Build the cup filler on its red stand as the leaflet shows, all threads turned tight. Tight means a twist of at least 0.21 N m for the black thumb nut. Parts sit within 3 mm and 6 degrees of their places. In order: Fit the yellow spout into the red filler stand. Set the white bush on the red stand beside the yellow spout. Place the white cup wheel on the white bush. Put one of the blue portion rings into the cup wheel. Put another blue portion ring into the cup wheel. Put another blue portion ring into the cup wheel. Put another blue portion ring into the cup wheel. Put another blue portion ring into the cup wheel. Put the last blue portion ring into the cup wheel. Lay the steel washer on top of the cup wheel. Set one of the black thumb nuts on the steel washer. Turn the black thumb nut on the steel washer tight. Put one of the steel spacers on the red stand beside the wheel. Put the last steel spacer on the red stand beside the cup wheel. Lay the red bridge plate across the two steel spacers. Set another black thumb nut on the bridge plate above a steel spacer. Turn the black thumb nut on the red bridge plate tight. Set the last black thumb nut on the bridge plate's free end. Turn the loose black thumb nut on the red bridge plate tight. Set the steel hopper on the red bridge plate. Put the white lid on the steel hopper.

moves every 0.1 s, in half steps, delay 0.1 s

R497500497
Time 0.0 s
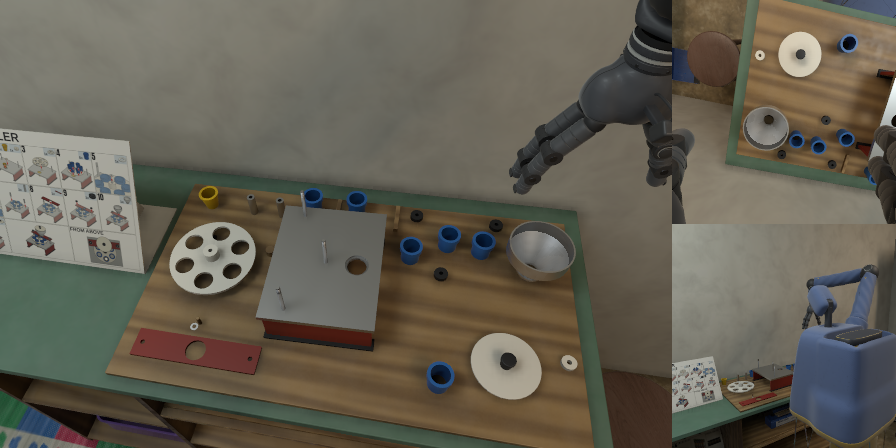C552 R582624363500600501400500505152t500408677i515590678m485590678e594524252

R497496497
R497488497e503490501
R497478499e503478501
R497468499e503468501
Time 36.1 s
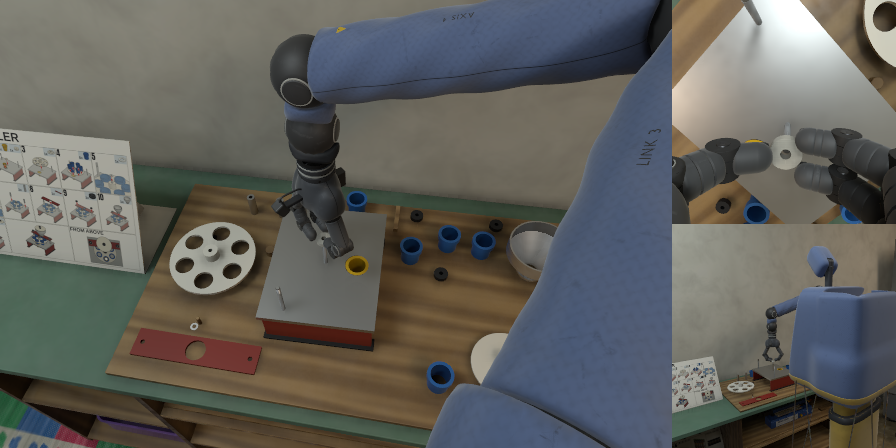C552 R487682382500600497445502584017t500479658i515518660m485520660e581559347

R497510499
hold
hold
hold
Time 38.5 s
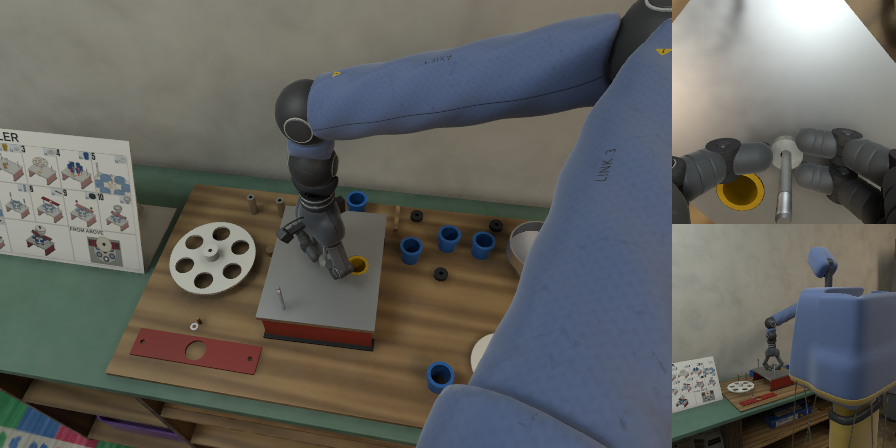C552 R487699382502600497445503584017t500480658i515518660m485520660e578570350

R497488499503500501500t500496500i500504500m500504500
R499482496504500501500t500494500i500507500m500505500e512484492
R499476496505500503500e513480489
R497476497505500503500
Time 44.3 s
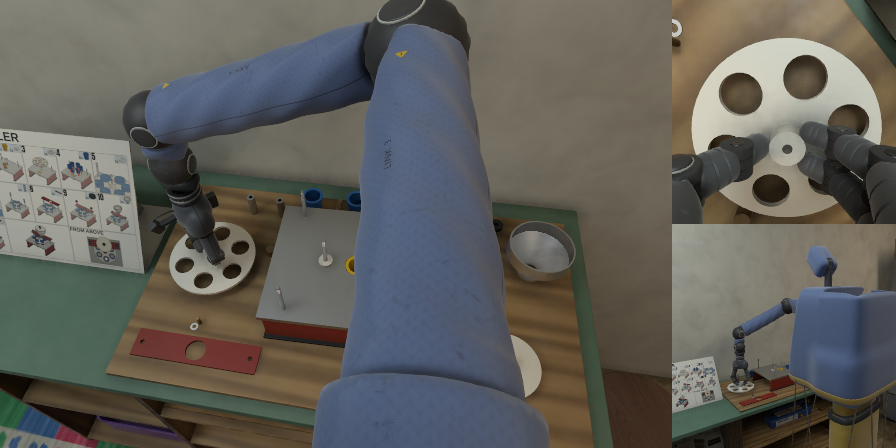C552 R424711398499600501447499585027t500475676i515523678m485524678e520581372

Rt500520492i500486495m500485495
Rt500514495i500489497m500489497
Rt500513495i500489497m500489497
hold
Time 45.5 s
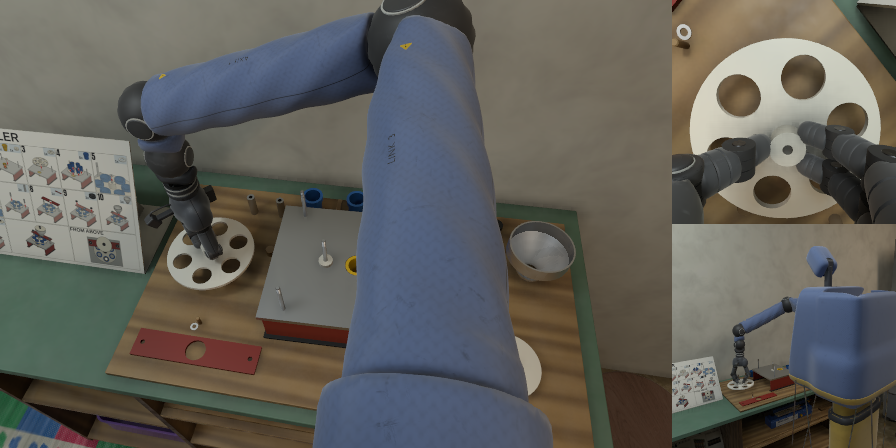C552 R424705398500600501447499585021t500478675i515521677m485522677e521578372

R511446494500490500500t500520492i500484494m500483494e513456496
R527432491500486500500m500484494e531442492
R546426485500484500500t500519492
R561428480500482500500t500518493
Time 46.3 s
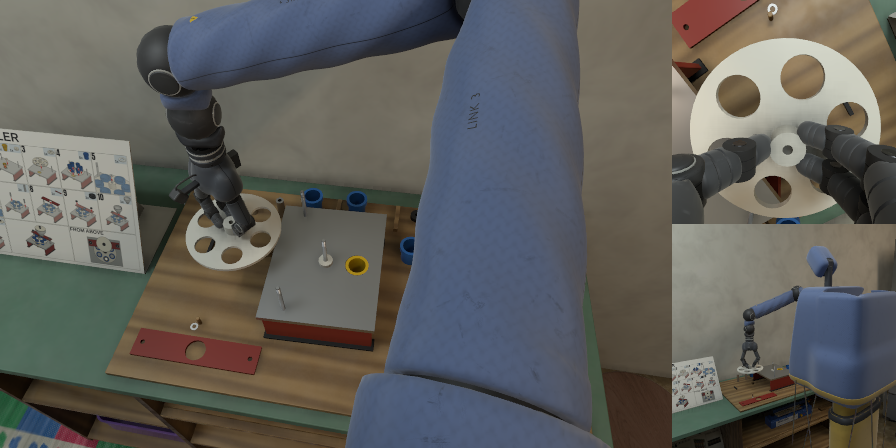C552 R445680393499600501429499571020t500479675i515521677m485522677e541559366

R590464473499482498500t500517493e584468462
R591464475500482500500e577444454
R590466473498484501500e572434449
R588464473497484499500e574448449
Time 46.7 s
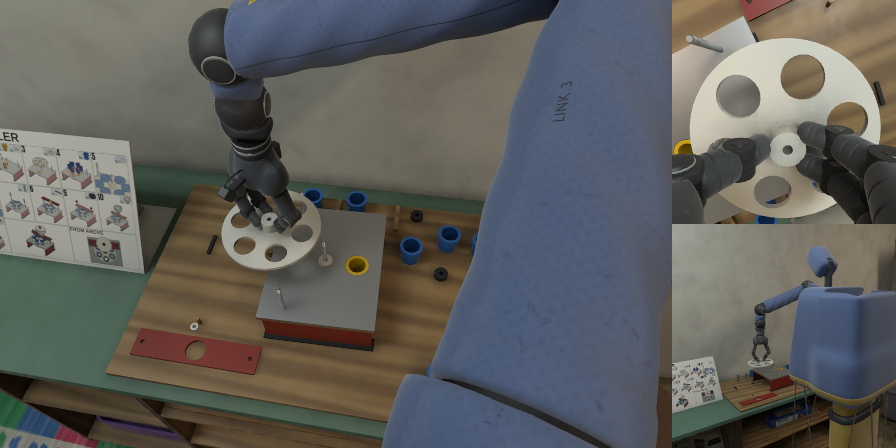C552 R465672388499600502420498560020t500479675i515521677m485522677e560549357

R582472475497482499500e570470452
R573480480499482498500e565484455
R558488483499484498500e551488464
R540498487499488498500
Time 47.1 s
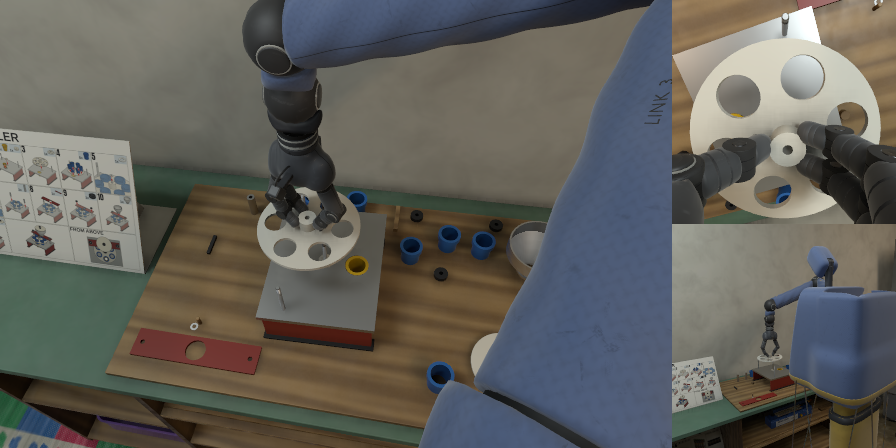C552 R483666383499600501413499550020t500479675i515521677m485522677e575541346

R521502493499492498500
R507502496
hold
hold
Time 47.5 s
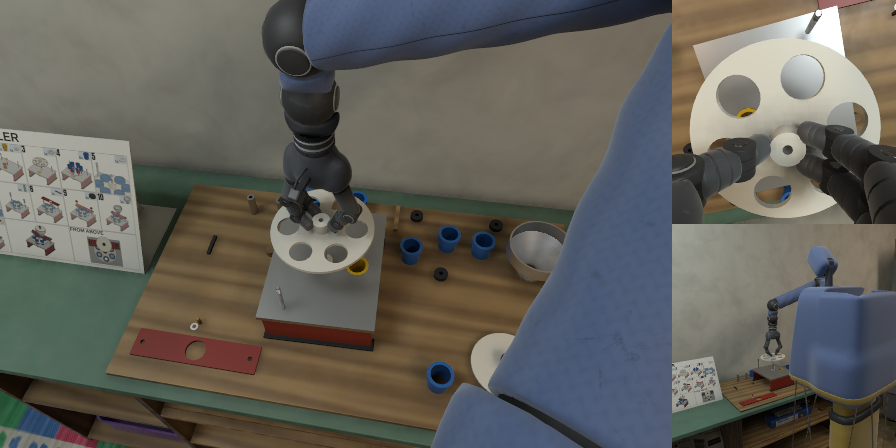C552 R487666382500600501411500545020t500479675i515521677m485522677e580541343

R499506496501504502500
R499510496502508506500
R499512496
R499512498503502501500
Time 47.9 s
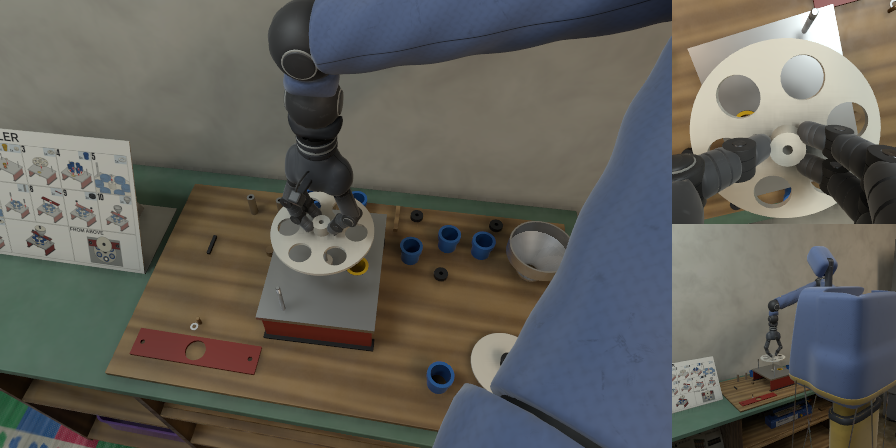C552 R488668382498600501412497548020t500479675i515521677m485522677e582542342

R497512499
R497512497
R497512497
R499510496
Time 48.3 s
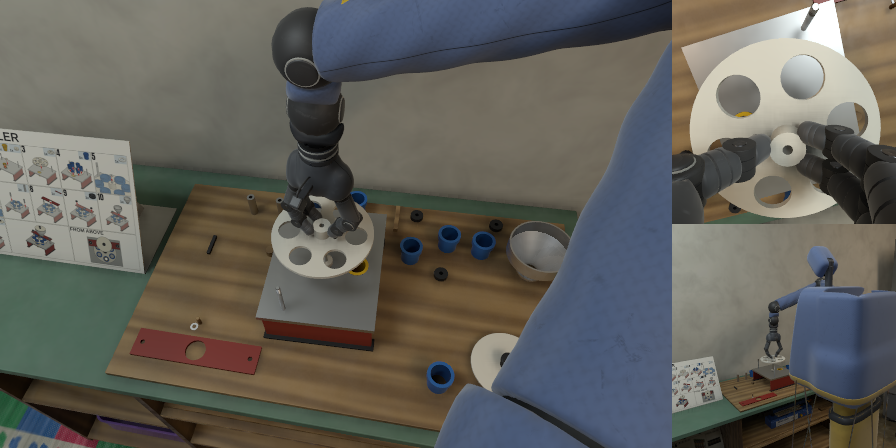C552 R488670382498600502413497548020t500479675i515521677m485522677e583544342

R499504498
hold
hold
hold
R497512497
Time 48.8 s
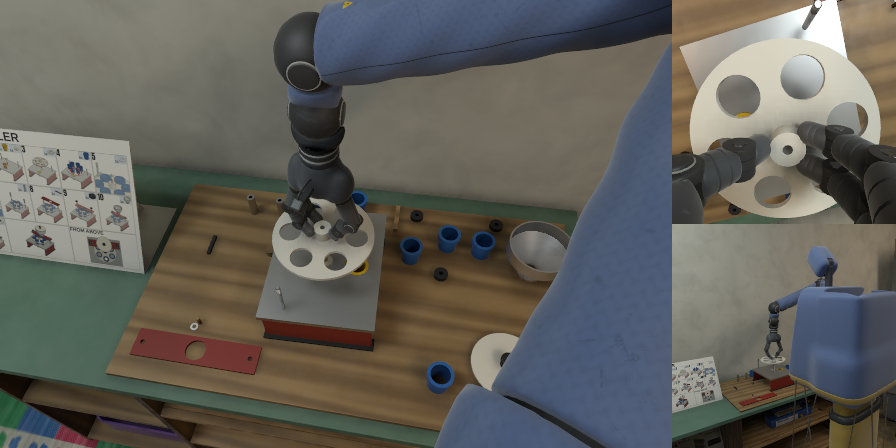C552 R488671382498600502413497548020t500479675i515521677m485522677e583545342

R497526497
R497538499e496518508
R497542499
R497540499
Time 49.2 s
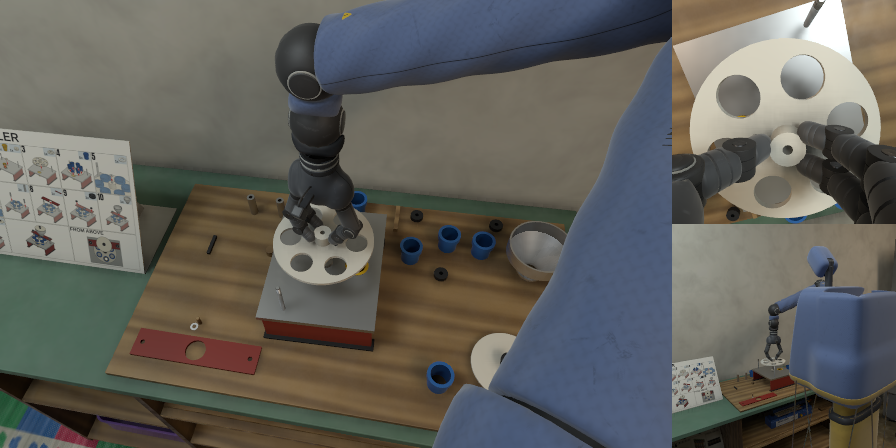C552 R488676382498600502413497548020t500479675i515521677m485522677e582548344

R499534498
R499526496
R497520497
hold
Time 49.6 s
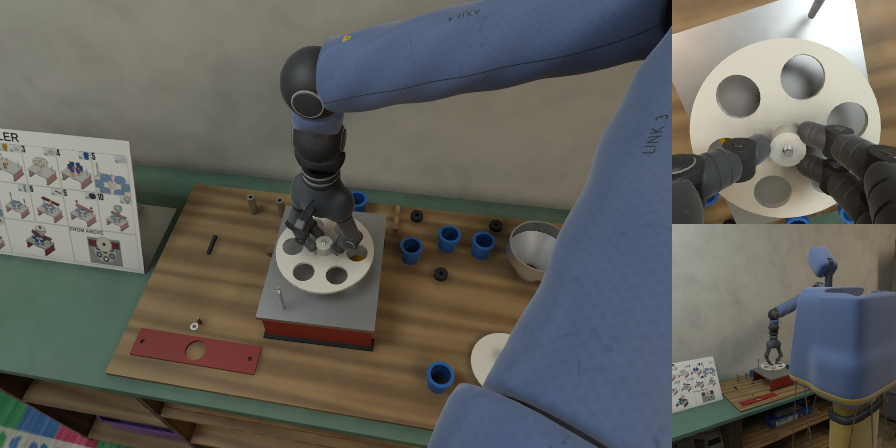C552 R488684382498600502413497548020t500479675i515521677m485522677e581553345

R497502499
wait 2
Rt500509497i500493498m500492498
R497498497t500501500i500499500m500499500
R497496497t500498500i500501500m500501500
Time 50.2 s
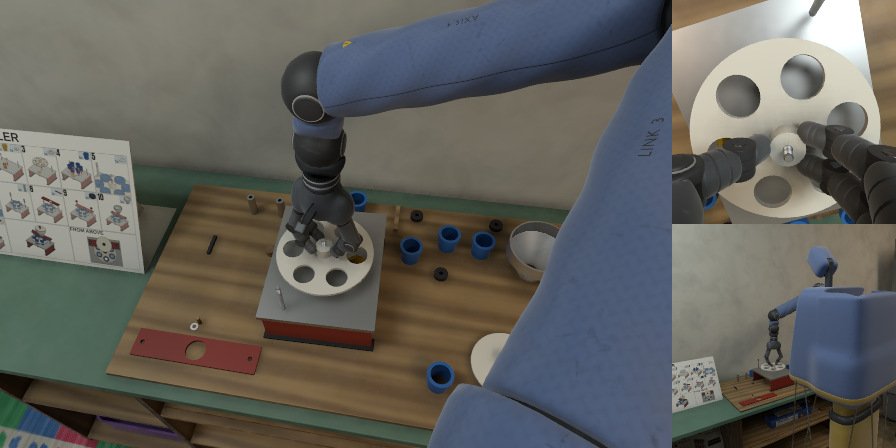C552 R488685382498600502413497548021t500478675i515521677m485522677e581554346

R497492499t500497500i500503500m500503500
R499482498t500497499i500504499m500504499
R502472499500502500500t500492500i500509500m500508500e504480492
R511462503500510500500t500490500i500510500m500509500e513470483
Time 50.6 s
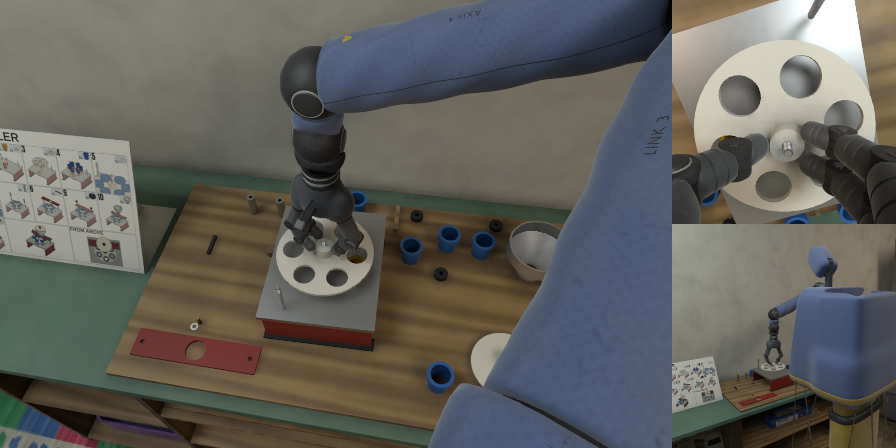C552 R488683382498600502412497548027t500475676i515524678m485525678e582553345

R528458510500518500500t500492501e525476475
R554472518497528499500e540492468
R576494528497536499500e546508466
R586518531497542499500t500499500e549520465
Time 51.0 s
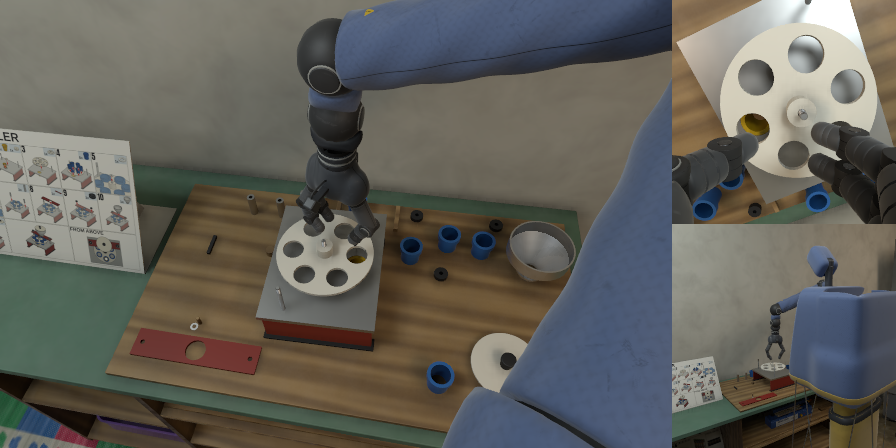C552 R497675385498600502422497562045t500466676i515533678m485534678e587548340

R585532529499542498500e546526468
R583542528499542498500e541530472
R579544529499540498500
R576550528499542498500
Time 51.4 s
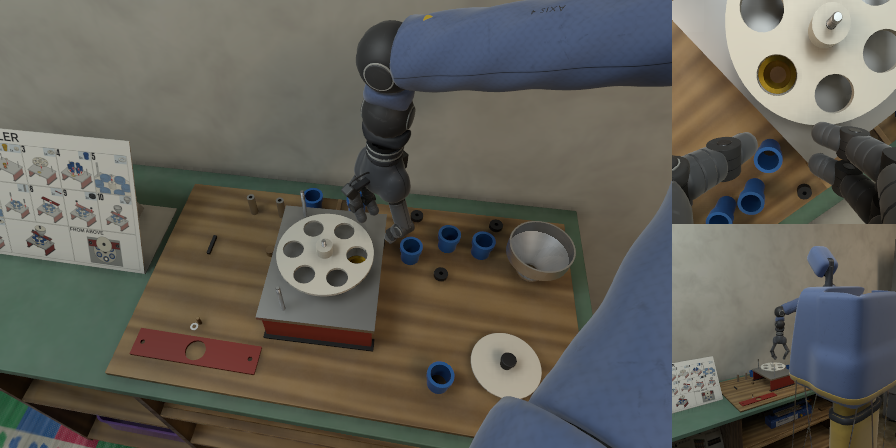C552 R516683392498600501445498583046t500465676i515533678m485534678e597553333

R569556524501542497500
R554556518501540497500e518536490
R538554513501538497500e510532497
R520544508501532497500e504526501
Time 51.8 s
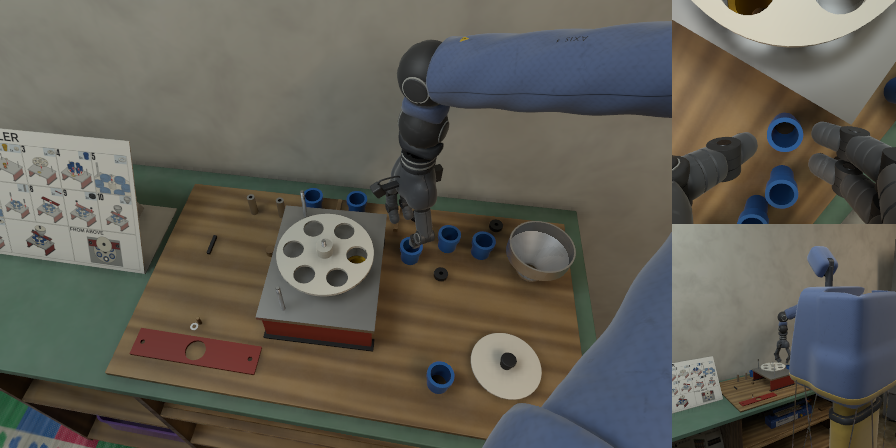C552 R530695397499600500473500596046t500465676i515533678m485534678e602562330

R509534501501524497500
R501518497
R497506499500504500500
R497500499
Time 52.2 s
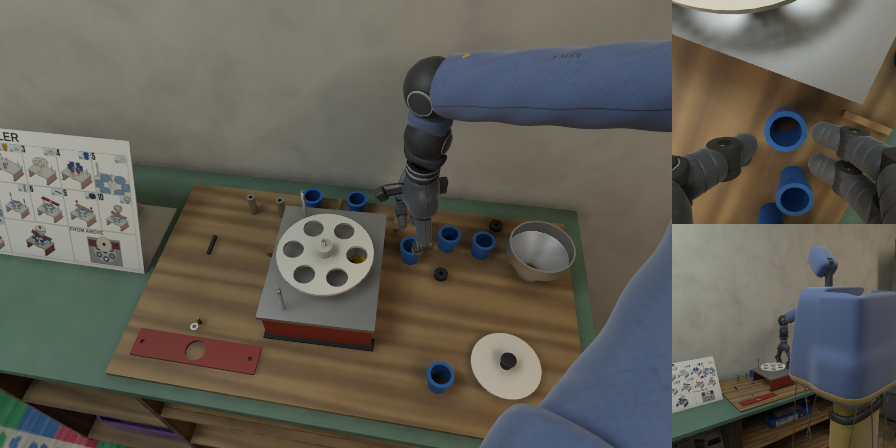C552 R533701398500600500487500599046t500465676i515533678m485534678e602566331

hold
R497502499t500499500i500501500m500501500
R497514499
R497528499
R497536499
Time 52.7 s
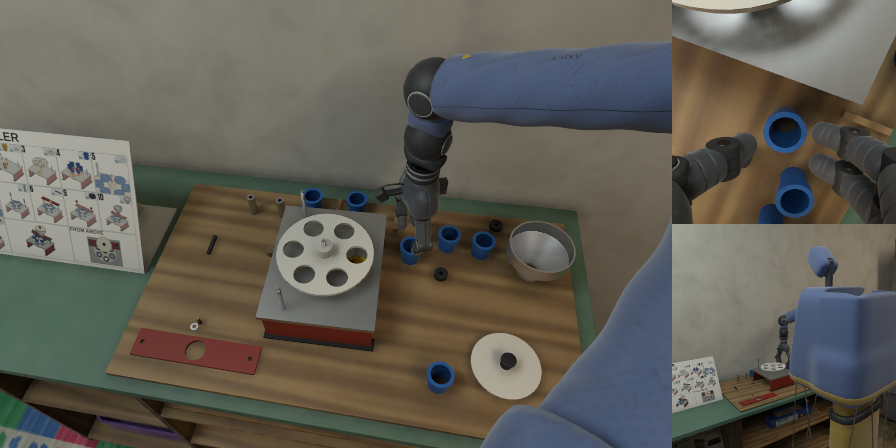C552 R533702398500600500488500599048t500464676i515534678m485534678e602567331

R499538496
R499532496
R497522497
R497512497e497502503
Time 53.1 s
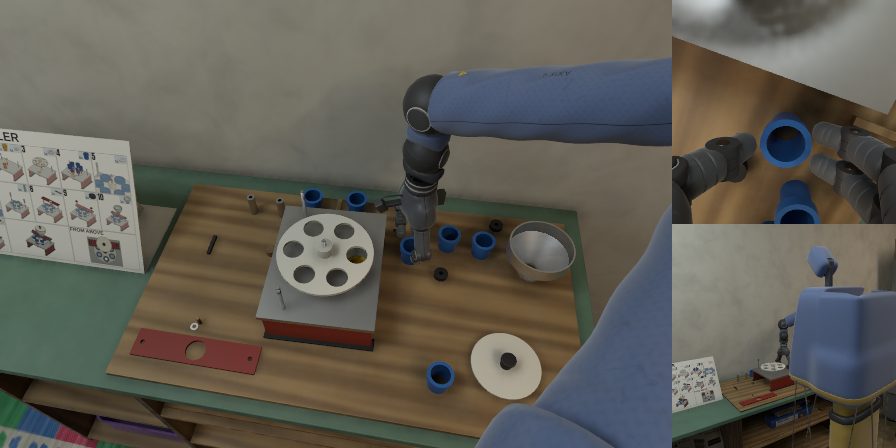C552 R533710398500600500488500599048t500464676i515534678m485535678e601572332

hold
hold
hold
Rt500504500i500496500m500497500
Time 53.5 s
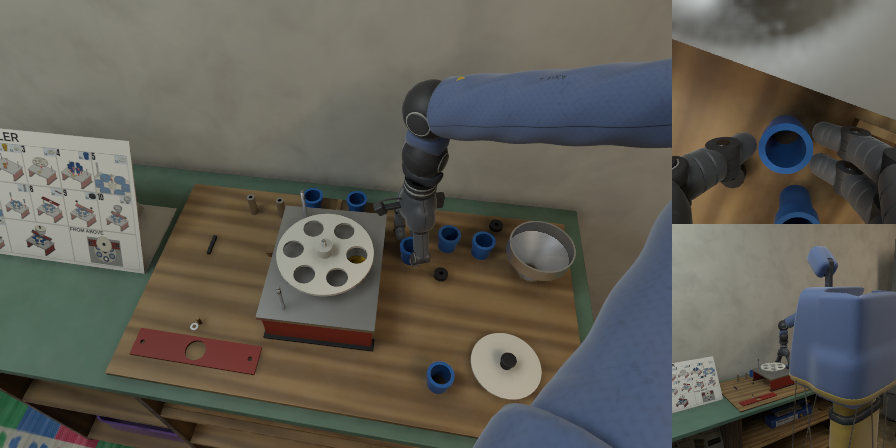C552 R532711398500600500488500599048t500464676i515534678m485535678e601572333

Rm500496500
Rt500505500i500496500m500496500
Rt500500501i500501500m500496500
Rt500508498i500494499m500495499
Rt500517495i500487497m500489497
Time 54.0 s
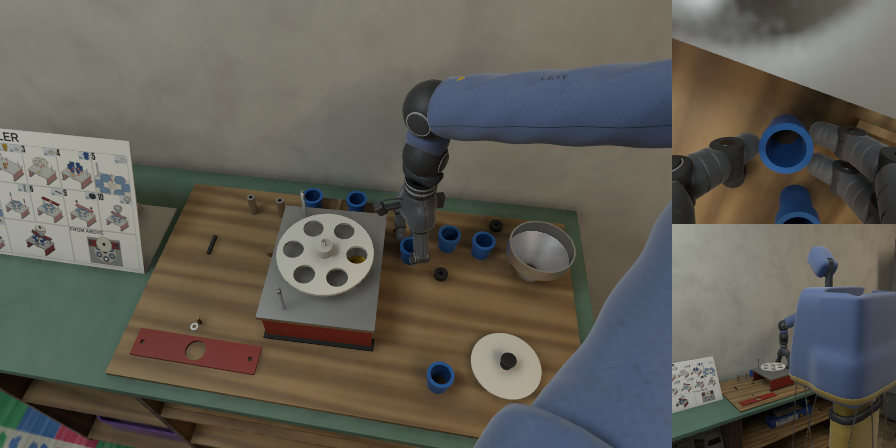C552 R532711398500600500488500599042t500467677i515532678m485531678e601572333

Rt500525491i500482495m500483495
Rt500521492m500484495
Rt500521493i500482495m500483495
R497496499t500519494i500483496m500484496
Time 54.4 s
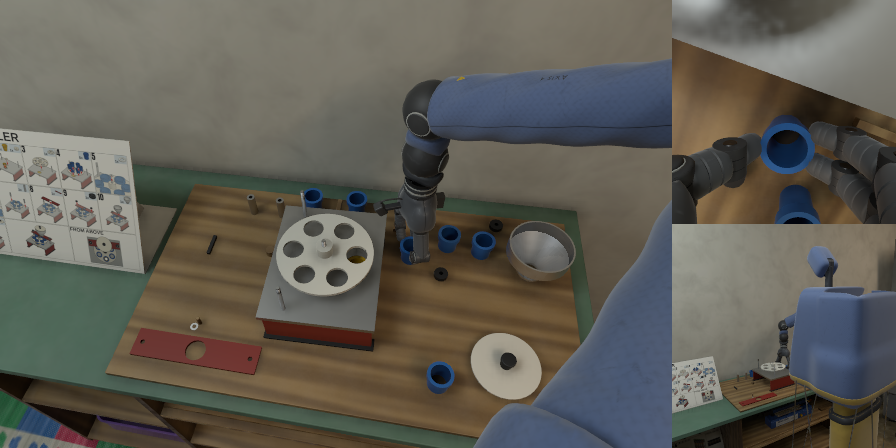C552 R533711398500600500488500599038t500470676i515531678m485530677e601572333

R497492499t500518494
R497486499i500484496
R499482498t500517495m500485496
R497478499i500485496m500486496
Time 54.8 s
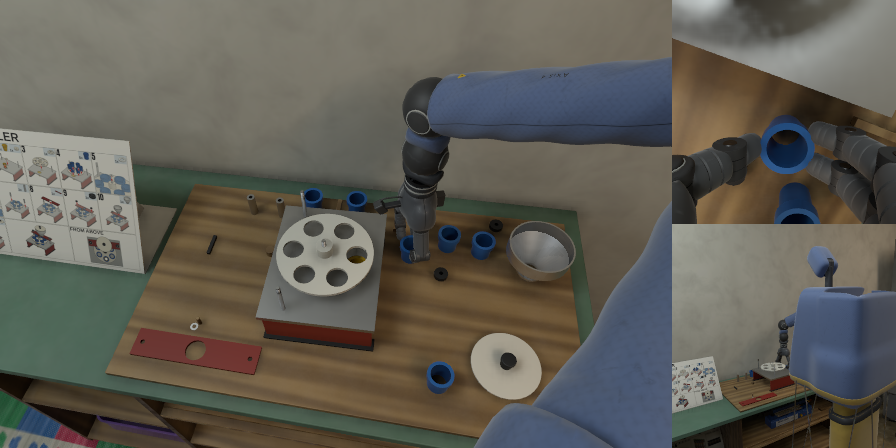C552 R532710398500600500488500599038t500470676i515530678m485530678e601571332

R497474499t500516495i500486496
R497464499t500516495m500487497
R495454497t500515496
R491440497500498500500i500487497m500488497e502464493
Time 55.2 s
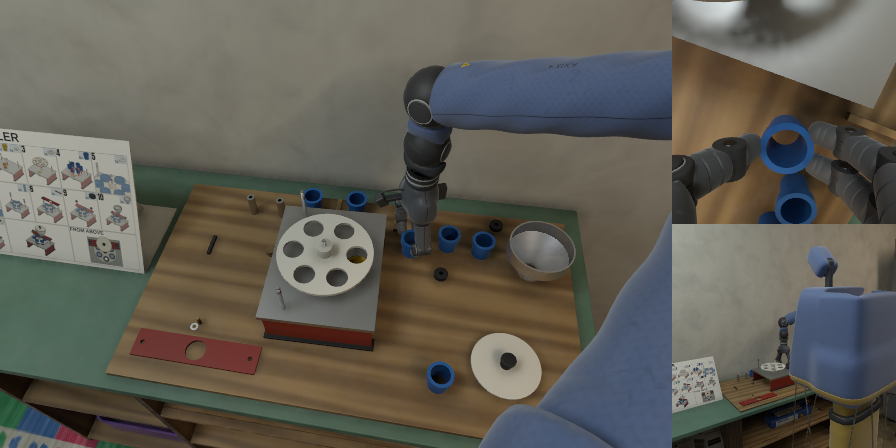C552 R533704398500600500488500599038t500470676i515530678m485530678e602569331

R484426497e498456494
R469418495499496498500e492454501
R454420494499496498500t500514496i500488497m500489497e485458507
R436430491500496500500i500489497e474462517
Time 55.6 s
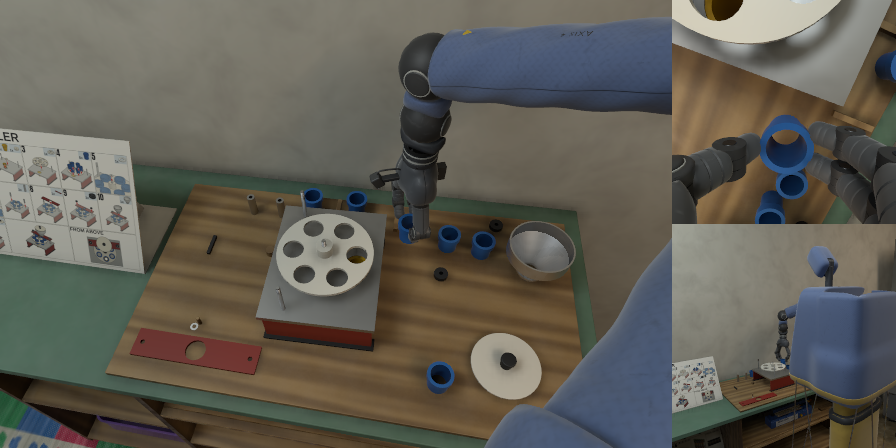C552 R529689397500600501486499599038t500469676i515530678m485530678e602560330

R421448490500496500500t500513496m500490497e464470526
R412462489500494500500e455478536
R410474489498494501500e452484539
R418484489498496501500
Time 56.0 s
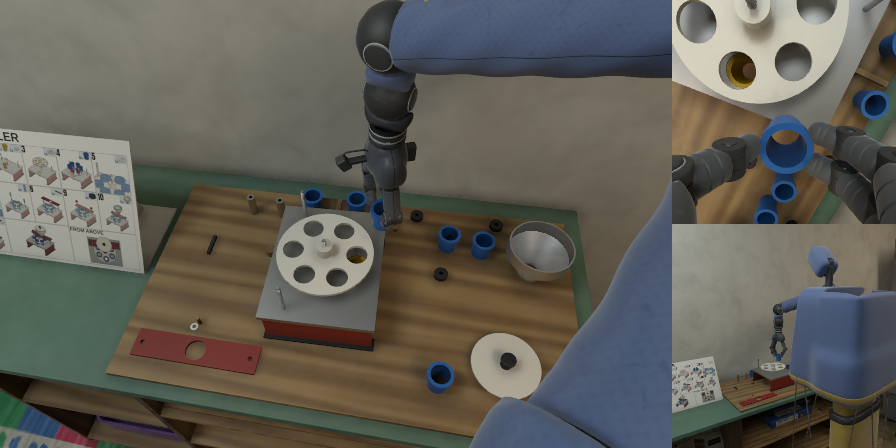C552 R513676396500600501483499598038t500469676i515530678m485530678e595553335

R431492489500496500500
R451502491500496500500
R467508494
R484508497
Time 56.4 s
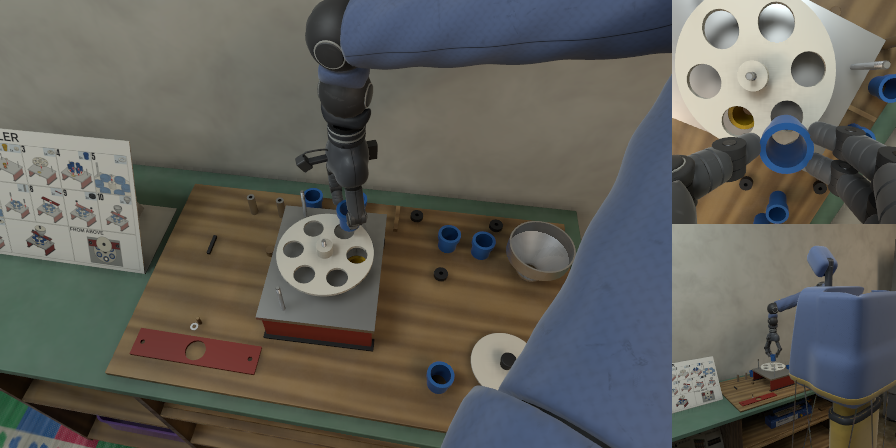C552 R499674394500600501479499598038t500469676i515530678m485530678e586552342

hold
hold
R497506499
R497510497
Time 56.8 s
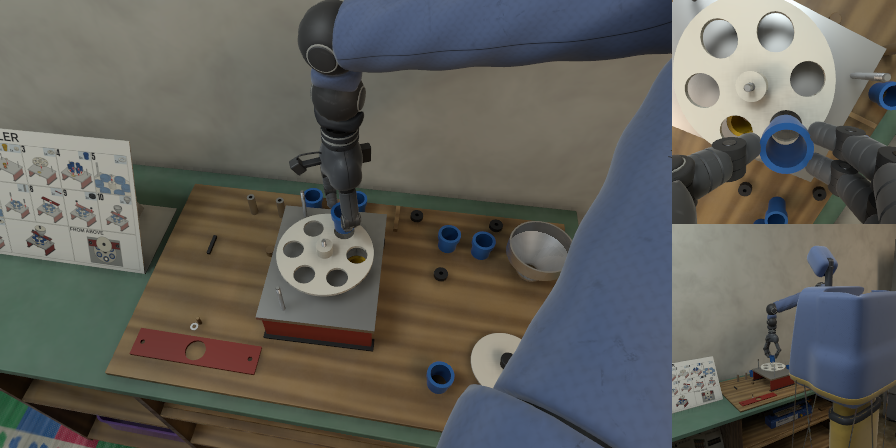C552 R497675394500600501479499598038t500469676i515530678m485530678e585552343

R495512497
R496512499
R497516499e497506503
R499516496e497506503
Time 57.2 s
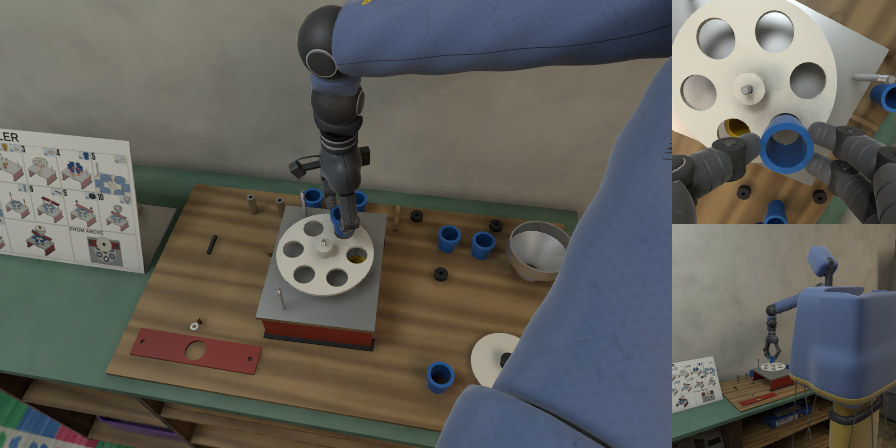C552 R496677394500600501479499598038t500469676i515530678m485530678e584554344

R497516497e499508503
R497516497e501510502
R499520496e501512502
R499520498
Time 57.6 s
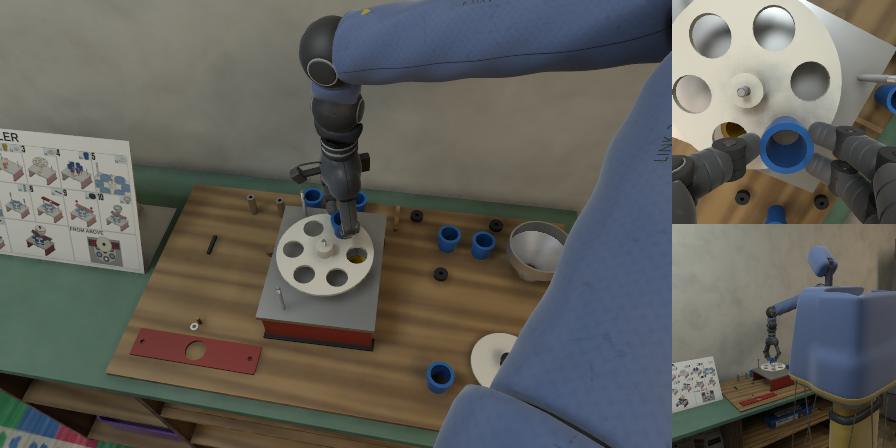C552 R496681394500600501479500598038t500469676i515530678m485530678e584555344

R497520499
R497518499
R499512496
R499504496
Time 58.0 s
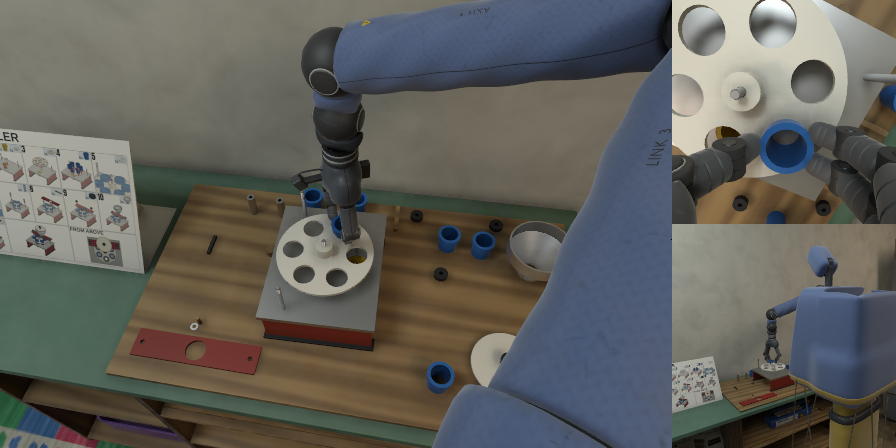C552 R497685394500600501479499598038t500469676i515530678m485530678e584558345

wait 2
Rt500507498i500494499m500495499
R497498499t500499500i500499500m500499500
R497496499t500499500i500502500m500502500
R497494499500498500500t500498500i500503500m500503500
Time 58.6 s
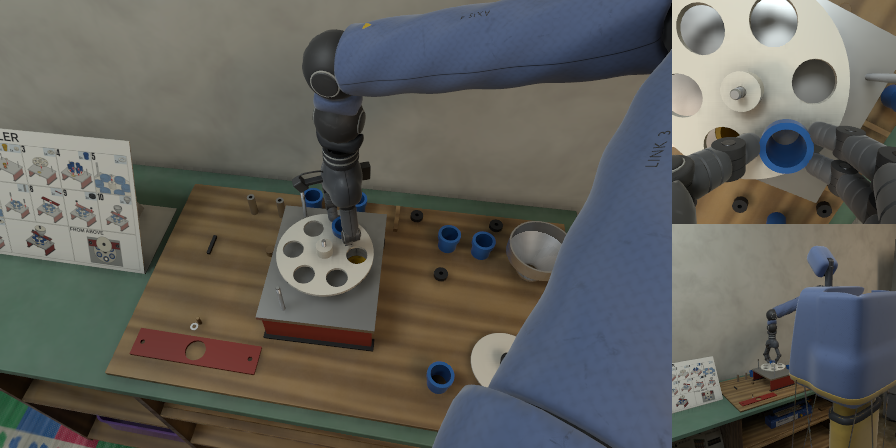C552 R497686394500600501479499598040t500468676i515531678m485530678e584558345

R496484499500494500500t500498500i500503500m500504500
R494474506500492500500i500502500m500502500
R486474528500488500500t500498500
R475484552500482500500e461484523
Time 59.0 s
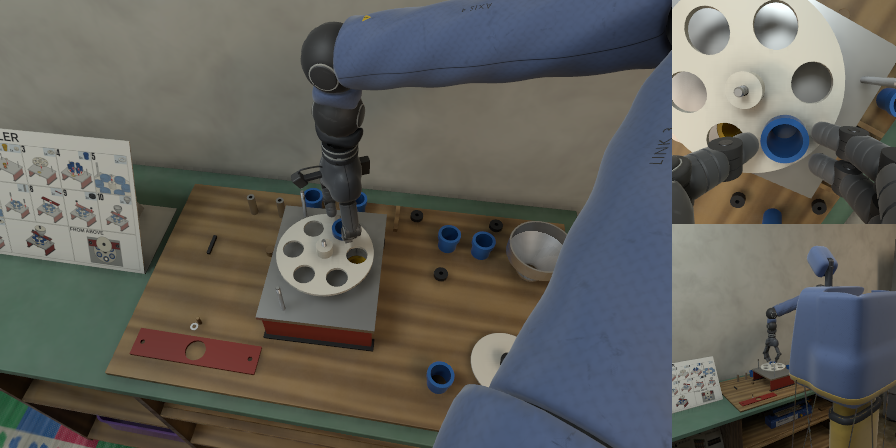C552 R496682394500600501476499597046t500466677i515534678m485534678e584556345

R465500574500480500500e442492536
R461514586502482499500e432508543
R460526589502482499500e428516545
R460530589502480499500m500501500e426518543
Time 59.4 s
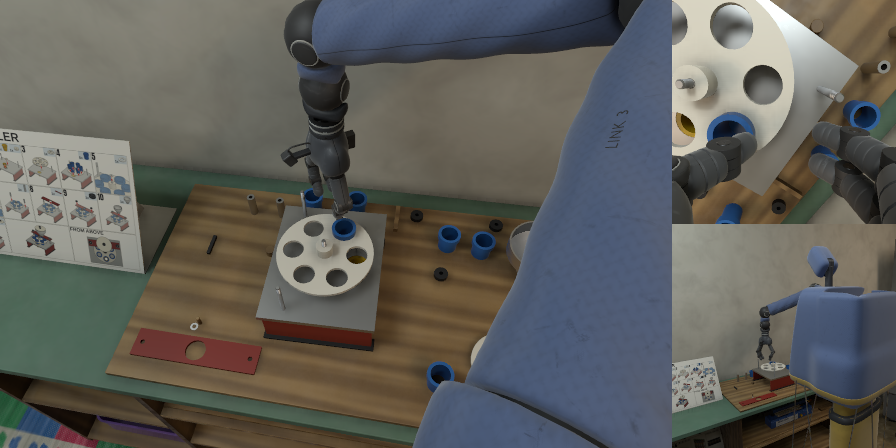C552 R490682409500600500463500593047t500465677i515534678m485534678e572555352

R462538584502480499500e423526542
R465546579502482499500e425534539
R471552564502482499500e435534532
R478554549504482499500
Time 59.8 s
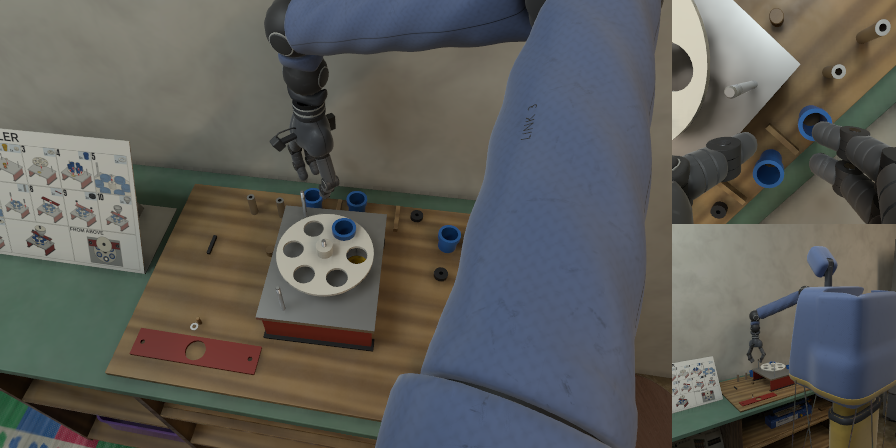C552 R482690428500600499450501587047t500465677i515534678m485535678e556560361

R486548528504484501500
R493538511503490501500
R498522501502494499500
hold
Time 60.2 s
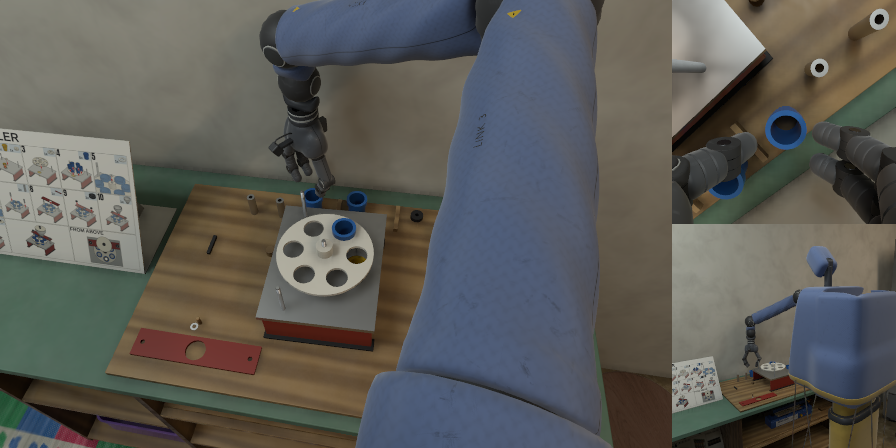C552 R479700436500600500440500580047t500465677i515534678m485535678e547566365

hold
hold
R499516498
R499530498
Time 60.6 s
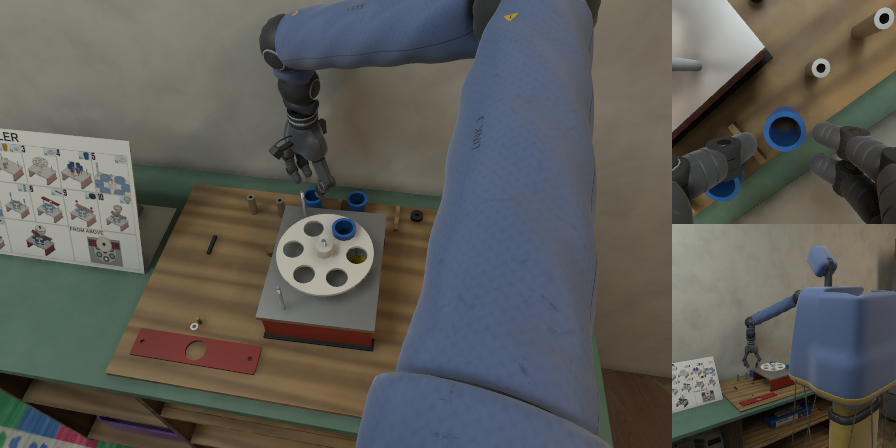C552 R479701436500600500439500580047t500465677i515534678m485535678e547567365

R499538496
R497538497e493524504
R499534496e493518504
R499524496
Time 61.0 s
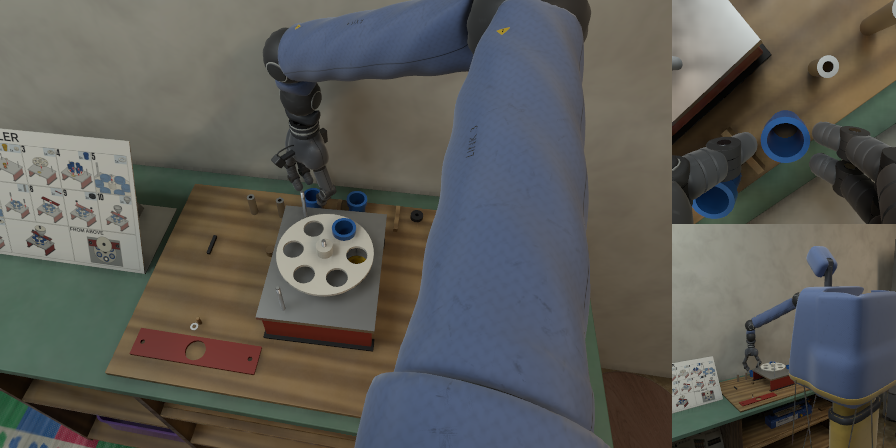C552 R479708436500600500440500580048t500465677i515534678m485535678e546571366

R497512499
hold
R497498499
hold
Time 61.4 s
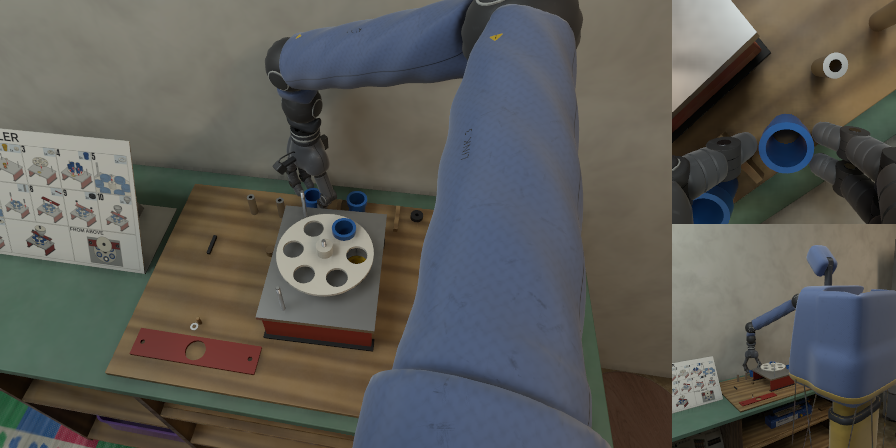C552 R479711436500600500440500580048t500465677i515534678m485535678e546573366

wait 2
Rt500505500i500494500m500495500
hold
Rt500505500
Rt500504499i500497499
Rt500512496i500490497m500492498
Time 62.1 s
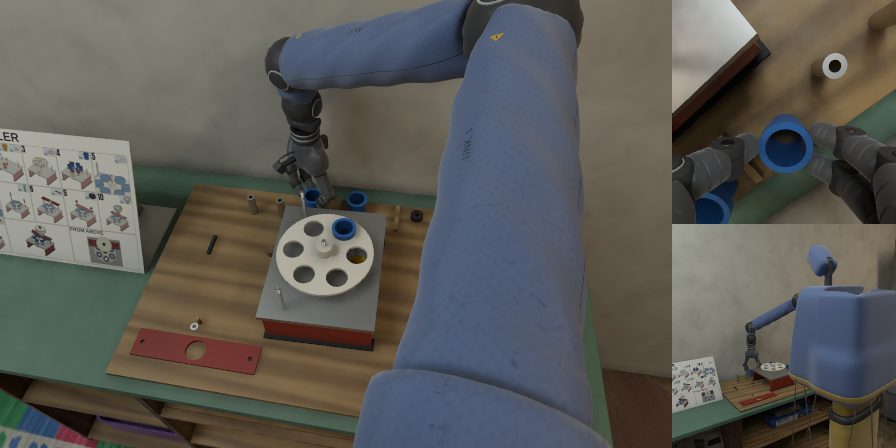C552 R479711436500600501440500580041t500468677i515531679m485531678e546573366

Rt500519493i500484495m500487496
Rt500517494i500486495
Rt500514496i500487496m500489497
R497498499t500510497i500490497m500492498
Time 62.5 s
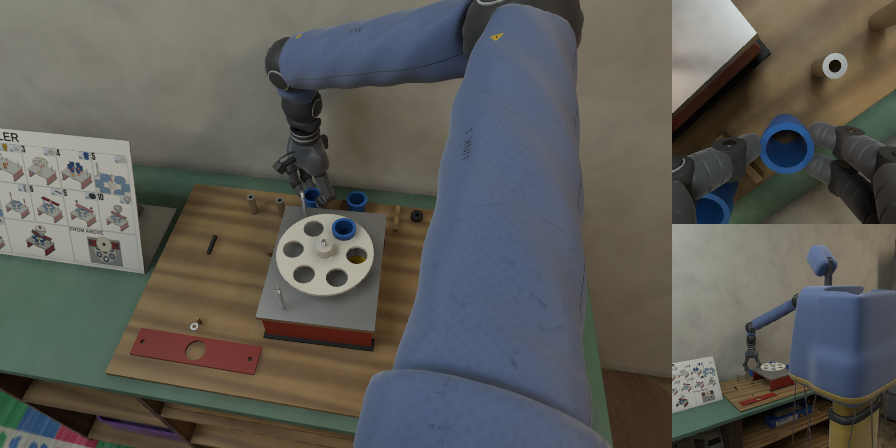C552 R479711436500600500440500580037t500470676i515530678m485530677e546573366

R497494499t500512497i500489497
R497488499t500514496i500488497m500490497
R499484496t500516495i500486496m500489497
R499482496t500517495m500488497
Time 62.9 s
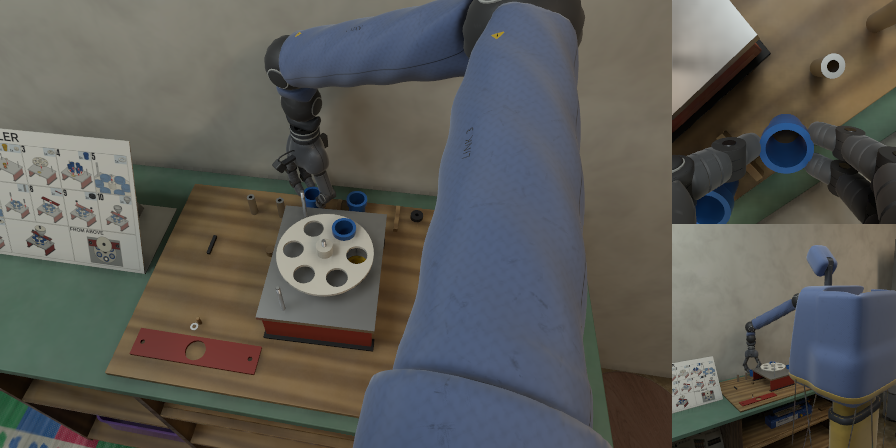C552 R479710436500600501440500580038t500469676i515530678m485530677e546572366

R497478499t500511497i500490498m500492498
R497470499
R499460496
R499446496e504464494
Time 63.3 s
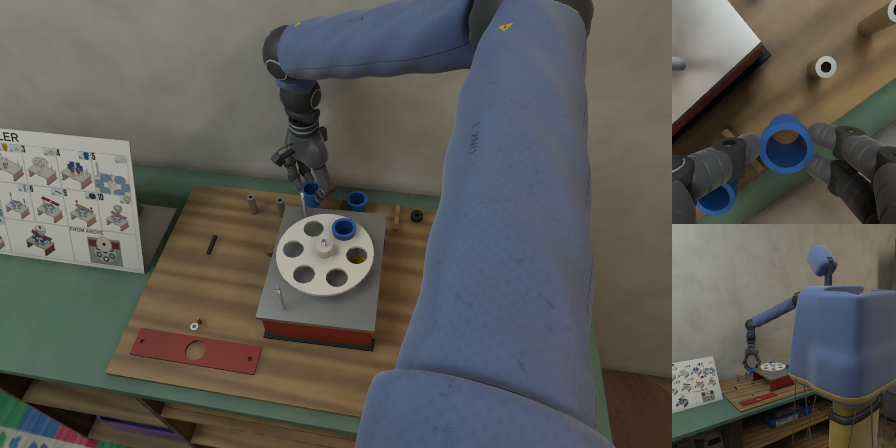C552 R479705436500600501440500580038t500470676i515530678m485530677e547570365

R499430498e503456495
R499418496500494500500e504448492
R498408494500480500500e503440491
R499408484498464501500e506434485
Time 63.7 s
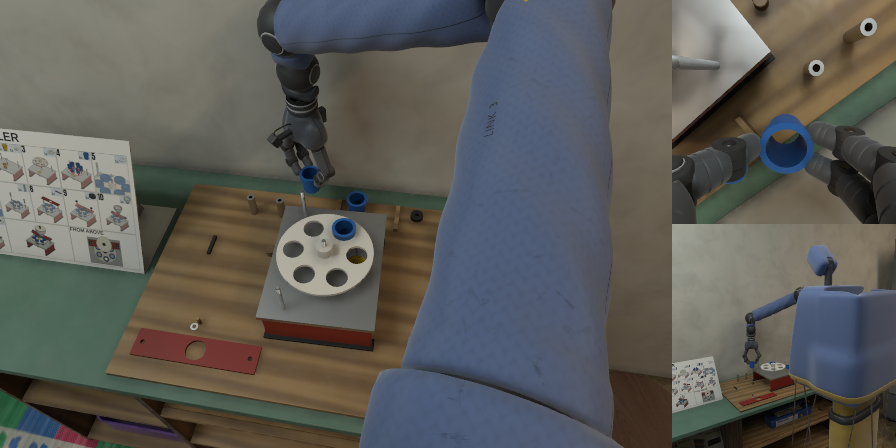C552 R479690435500600501438499579038t500469676i515530678m485530677e549560363

R500408468498448501500e510424480
R502420449499438498500t500514497i500488497m500490498
R505436431499436498500t500515495i500486496m500489497
R504456417497436499500
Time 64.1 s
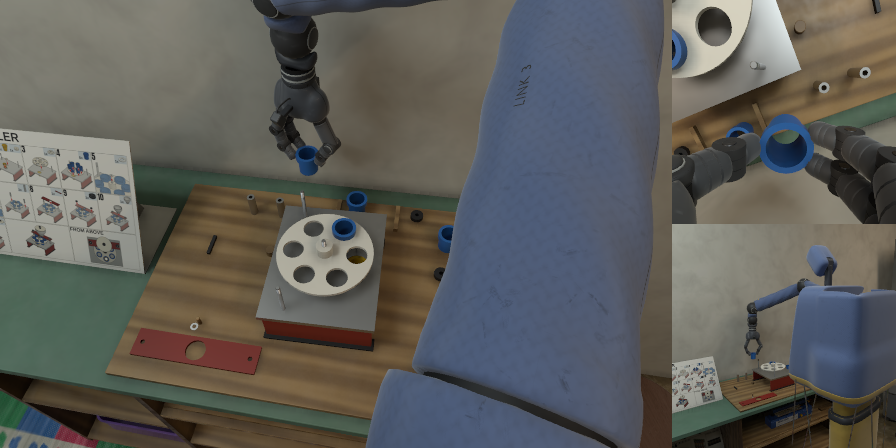C552 R479673431500600501418499557038t500469676i515530678m485530677e553543358

R505472406498436501500t500514496i500487497m500490498e537452467
R504492402498438501500
R504508404497436499500
R504528421497436499500
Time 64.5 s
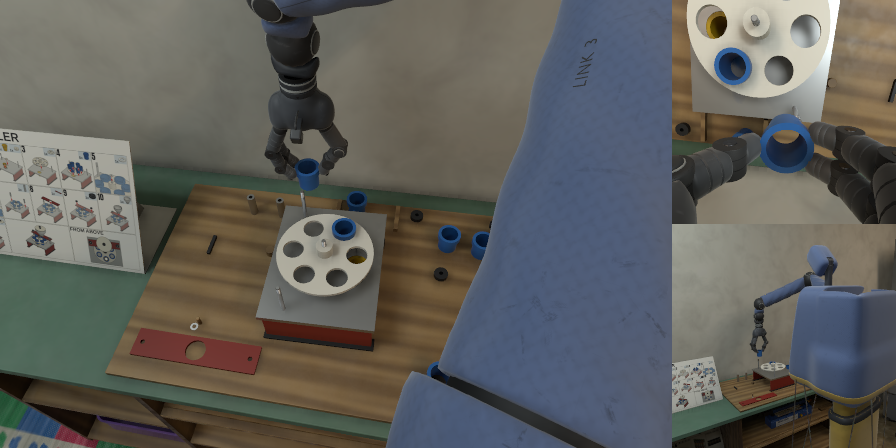C552 R481664413500600502401500512038t500470676i515530678m485530678e562533351

R500544443498436501500t500512497i500488497m500491498e510504497
R500548466498444501500i500489497e499510504
R499542484498458501500t500511497m500492498e494514508
R499528492500474500500i500490497
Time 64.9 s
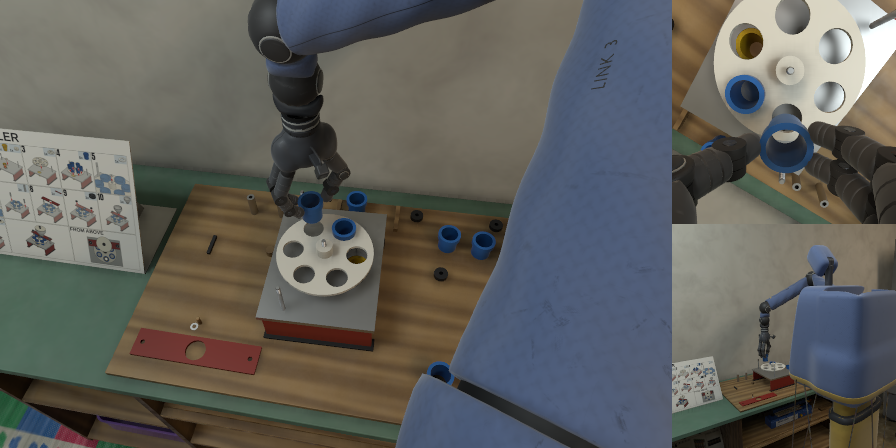C552 R482672398500600501408501460038t500469676i515530678m485530678e564533350

R499512496500488500500t500511497
Rt500509498i500492498m500494499
Rt500507498i500493498m500495498
hold
